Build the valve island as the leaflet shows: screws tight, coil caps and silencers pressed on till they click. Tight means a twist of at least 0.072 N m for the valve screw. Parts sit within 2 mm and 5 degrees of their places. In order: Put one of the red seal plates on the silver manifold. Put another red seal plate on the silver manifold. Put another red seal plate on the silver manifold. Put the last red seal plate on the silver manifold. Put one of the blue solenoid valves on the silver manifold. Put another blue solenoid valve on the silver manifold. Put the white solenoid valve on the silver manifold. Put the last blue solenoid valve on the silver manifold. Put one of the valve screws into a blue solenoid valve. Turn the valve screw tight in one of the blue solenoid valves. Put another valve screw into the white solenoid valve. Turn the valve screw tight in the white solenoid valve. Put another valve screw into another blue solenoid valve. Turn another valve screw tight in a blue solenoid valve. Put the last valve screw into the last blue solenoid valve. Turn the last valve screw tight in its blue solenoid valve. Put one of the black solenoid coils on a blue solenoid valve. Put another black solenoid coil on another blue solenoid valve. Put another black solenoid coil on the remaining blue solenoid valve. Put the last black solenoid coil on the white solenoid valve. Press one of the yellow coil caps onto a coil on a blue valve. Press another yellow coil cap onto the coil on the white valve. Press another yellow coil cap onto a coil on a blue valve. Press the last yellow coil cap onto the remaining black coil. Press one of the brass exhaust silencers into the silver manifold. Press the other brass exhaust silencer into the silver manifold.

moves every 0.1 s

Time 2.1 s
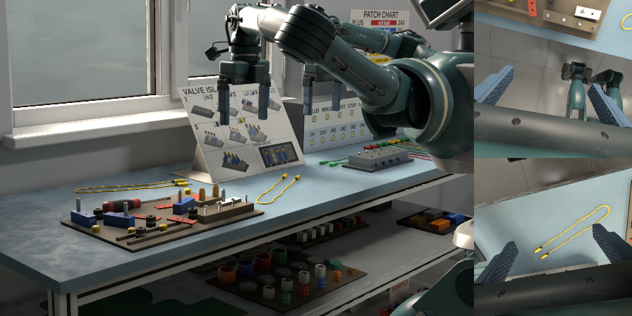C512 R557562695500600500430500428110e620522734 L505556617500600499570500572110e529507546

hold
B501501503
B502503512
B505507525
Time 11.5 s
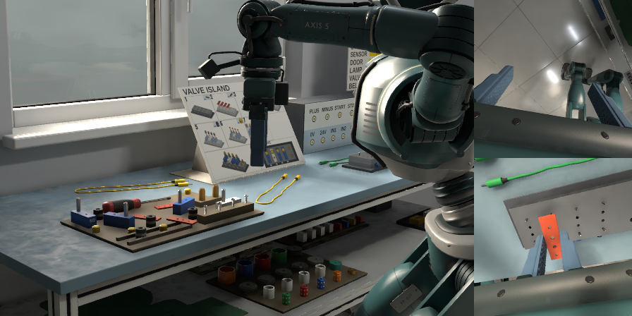C512 R610596787500600500569500572021e649547722 L510556522501600500508500600110e574507483

hold
hold
R499507502501500500500
R498514503501501500500
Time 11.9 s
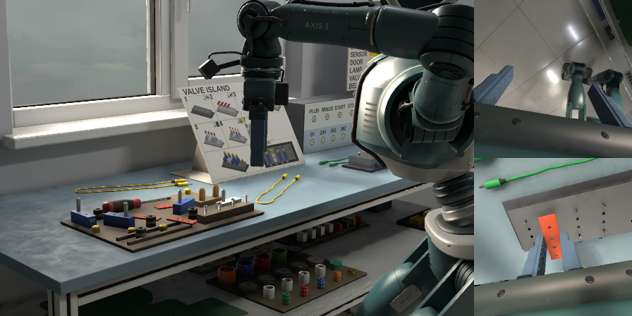C512 R610597787500600500569499572021e649547722 L510557522501600500508500600110e574507483

R498515503
R499512501
R500507500
hold
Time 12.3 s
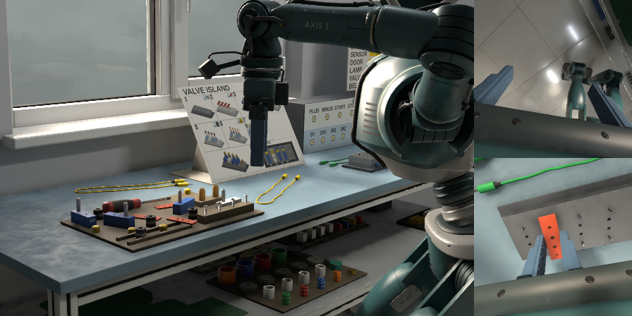C512 R610602788500600501570499571021e648549723 L510556522501600500508500600110e574507483

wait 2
R500501500
R500503500501500499500
R500505500
R500505500
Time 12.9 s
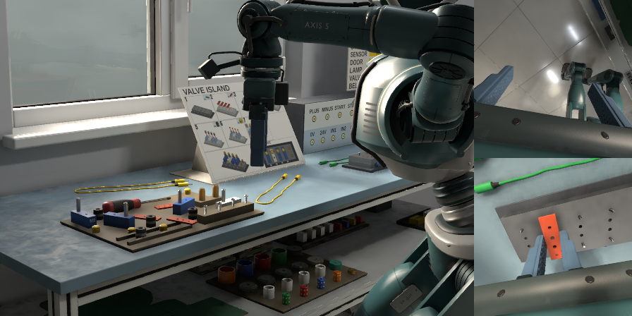C512 R610604788501600502570498571021e648549722 L510556522501600500508500600110e574507483

R500505500
R500505500
R500505500
R500505500
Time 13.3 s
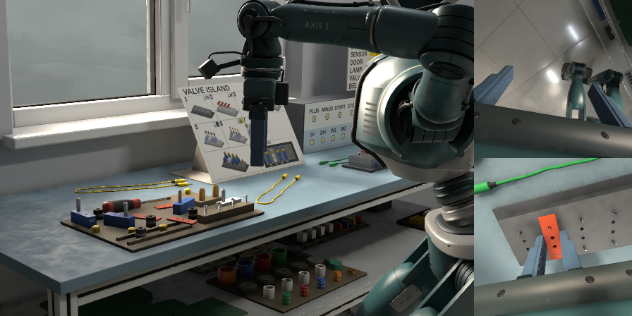C512 R610606788501600502570498571021e648549722 L510556522501600500508500600110e574507483

R500504500
hold
hold
R500500500500500500511
hold
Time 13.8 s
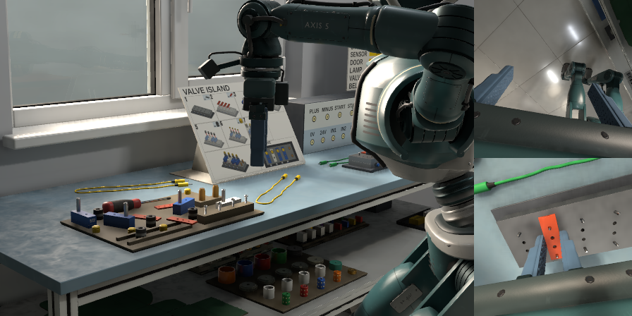C512 R610607788501600502570498571024e648550722 L510556522501600500508500600110e574507483

hold
hold
R500498500
R499486499500499500500e500500500
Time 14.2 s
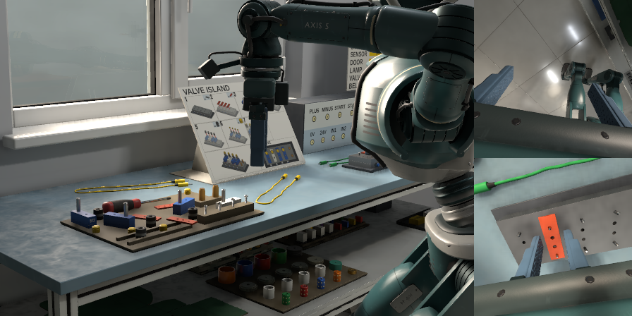C512 R610606788501600502570498571032e648549722 L510556522501600500508500600110e574507483

R495474496500497500500
R480474483500493500500
R464479470500489500500
R456487463499488500500e499500501
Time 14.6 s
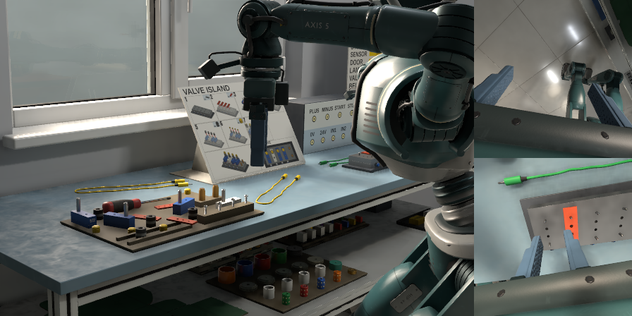C512 R601596780501600502562498578032e649547722 L510557522501600500508500600110e574507483

R453494460499488500500e494503505
R452498459499488500500e491502508
R452499459499488500500e488500511
R452500459499489500500e482500515
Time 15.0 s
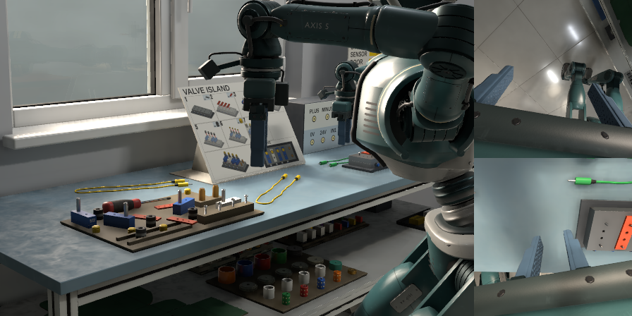C512 R581594762501600502547498588032e646548725 L510557522501600500508500600110e574507483

R452500459499489500500e479498517
R452500459500488500500e471498520
R451500459500488500500
R452500460499488500500
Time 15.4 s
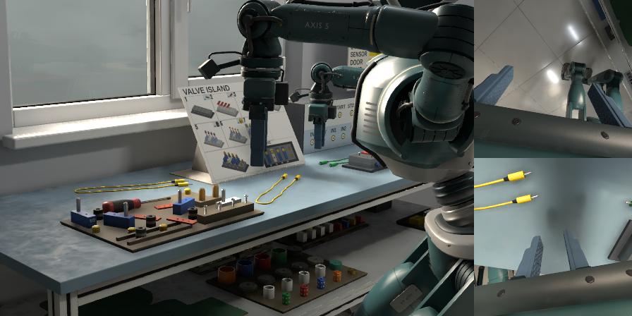C512 R560594743501600502531498595032e633546733 L510556522501600500508500600110e574507483

R452500459499488500500
R453499459499488501500
R453499459499488501500
R452499460500488501500
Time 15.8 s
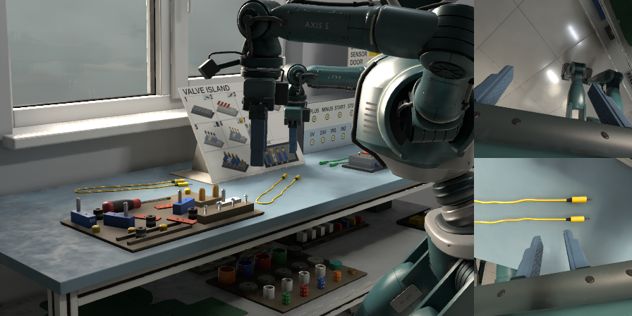C512 R539594725501600501512499599032e612543742 L510556522501600500508500600110e574507483

R451500460500488500503
R453500460500489500500
R452500459500489501500
R453499459499488501500e440492489
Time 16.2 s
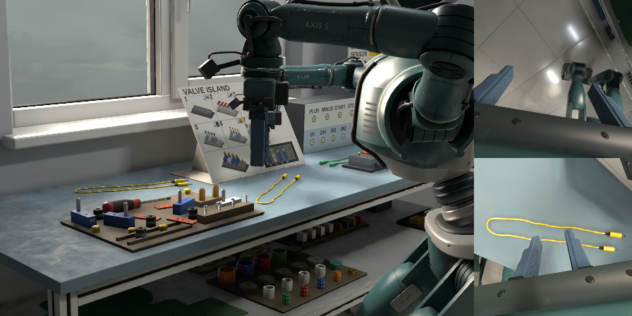C512 R518595706501600501494499600035e583541742 L510556522501600500508500600110e574507483

R453499459499488501500e440492484
R452499460500488501500e442495479
R453500460500488500500e443496473
R452500460500488501500e447497469
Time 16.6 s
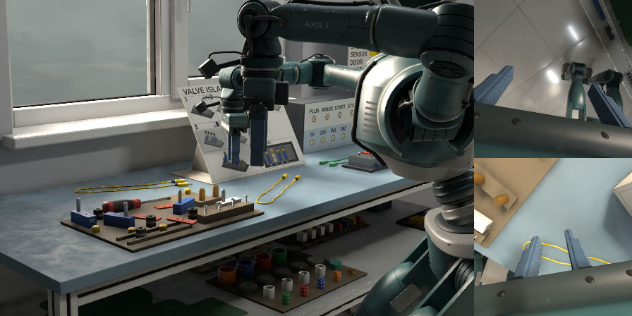C512 R500594690501600500478500598035e557538733 L510556522501600500508500600110e574507483

R452499460500489501500e450497464
R452499460500488501500
R453500461500488501500
R453503461499488501500
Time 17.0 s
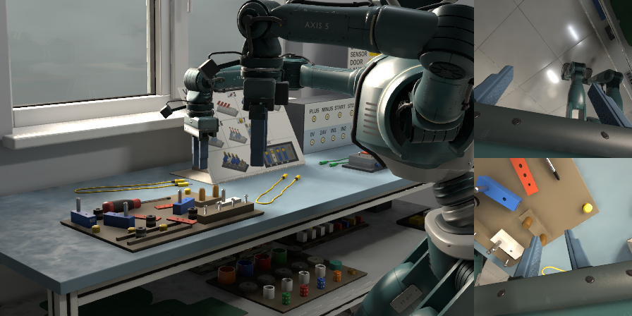C512 R476595669501600500459500591035e536538714 L510556522501600500508500600110e574507483

R456505463499489501500
R467509472500491501500
R477512482500494502500
R488509493500497501500
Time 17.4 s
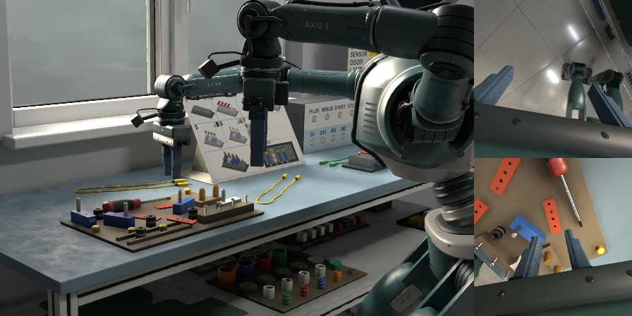C512 R461599655500600500447501585035e525540696 L510557522501600500508500600110e574507483

hold
hold
R500500502500500501500
hold
